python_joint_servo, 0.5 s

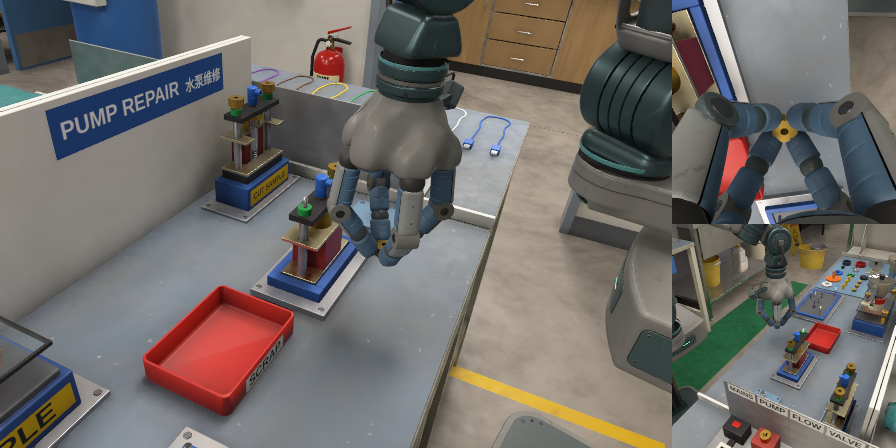R joints -5 -57 9 114 1 58 -74, 386 309 117, 0 -1 -100, -72 70 -1, 14, tips 0 -16 156, 17 0 157, 0 17 157, -16 0 157. Torso joints 537. Camera 186 699 408, 47 -70 -54, -80 -60 7
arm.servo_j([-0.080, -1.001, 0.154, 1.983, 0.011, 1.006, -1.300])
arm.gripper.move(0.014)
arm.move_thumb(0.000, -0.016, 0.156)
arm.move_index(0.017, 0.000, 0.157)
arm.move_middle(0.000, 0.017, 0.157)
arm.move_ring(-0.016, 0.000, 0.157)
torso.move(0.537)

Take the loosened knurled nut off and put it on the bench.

arm.servo_j([-0.103, -0.992, 0.290, 2.119, 0.000, 0.738, -0.276])
arm.gripper.move(0.000)
arm.move_thumb(0.000, -0.002, 0.149)
arm.move_index(-0.007, 0.000, 0.144)
arm.move_middle(-0.002, -0.006, 0.144)
arm.move_ring(0.006, 0.000, 0.144)
